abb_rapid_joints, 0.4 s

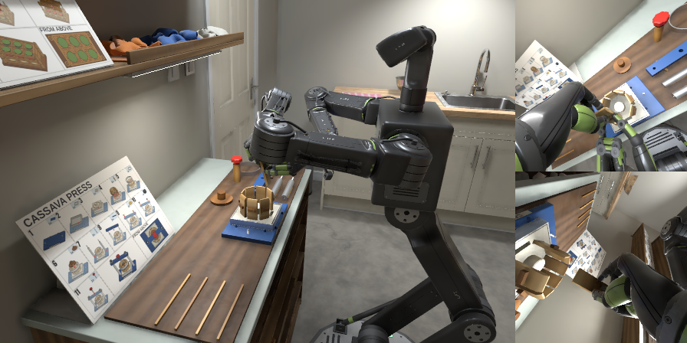R joints 92 32 -114 141 -10 -71 22, 420 1 219, 97 0 -26, 0 100 0, 9, tips 15 30 125, 15 65 125, 7 45 63, -10 42 56, -22 42 51. L joints 101 20 -87 103 80 -91 83, 443 1 237, -26 -1 -97, -97 1 26, 0, tips 15 -38 124, 16 -56 125, 6 -44 71, -10 -40 62, -21 -39 56. Torso joints 431. Base. Camera 161 1078 699, 25 -88 -40, -96 -27 0
T_ROB_R: MoveAbsJ [92.3,31.6,-114.5,141.3,-9.7,-71.3,21.8], vmax, fine, tool0;
T_ROB_R: g_MoveTo 9.3;
T_ROB_R: Set_thumb [14.8,30.5,124.6];
T_ROB_R: Set_index [15.3,64.6,125.1];
T_ROB_R: Set_middle [6.8,45.1,62.6];
T_ROB_R: Set_ring [-9.9,42.2,56.1];
T_ROB_R: Set_little [-21.7,41.9,50.6];
T_ROB_L: MoveAbsJ [100.8,19.7,-86.9,103.1,79.6,-90.9,83.1], vmax, fine, tool0;
T_ROB_L: g_MoveTo 0.0;
T_ROB_L: Set_thumb [15.1,-37.6,124.0];
T_ROB_L: Set_index [16.1,-55.5,125.5];
T_ROB_L: Set_middle [6.3,-43.6,70.6];
T_ROB_L: Set_ring [-9.9,-40.2,62.3];
T_ROB_L: Set_little [-20.8,-39.3,56.3];
Set_torso [431.0];
Set_base [0.0,0.0,0.0];

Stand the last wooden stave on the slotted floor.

T_ROB_R: MoveAbsJ [91.9,31.8,-114.6,141.4,-10.6,-71.4,22.0], vmax, fine, tool0;
T_ROB_R: g_MoveTo 12.6;
T_ROB_R: Set_thumb [14.8,27.4,124.8];
T_ROB_R: Set_index [15.0,67.9,125.3];
T_ROB_R: Set_middle [6.8,45.1,62.5];
T_ROB_R: Set_ring [-9.9,41.4,56.0];
T_ROB_R: Set_little [-21.0,41.1,51.2];
T_ROB_L: MoveAbsJ [100.9,19.7,-86.9,103.1,79.7,-90.9,83.0], vmax, fine, tool0;
T_ROB_L: Set_thumb [16.2,-48.9,119.8];
T_ROB_L: Set_index [18.0,-43.8,121.0];
T_ROB_L: Set_middle [6.3,-43.6,66.5];
T_ROB_L: Set_ring [-9.9,-40.3,58.2];
T_ROB_L: Set_little [-20.8,-39.9,53.2];
Set_base [0.0,-0.1,0.0];
